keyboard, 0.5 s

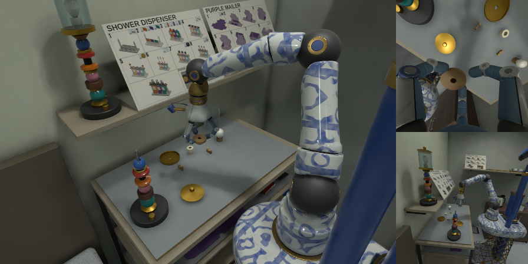R -24 502 746, -5 100 6, 59 -2 80, 42, tips 0 -35 135, 19 11 130, -26 16 133. Base. Camera 734, -3 54 84, 100 5 0

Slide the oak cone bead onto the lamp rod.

> a98 r57 s77 k2 x16
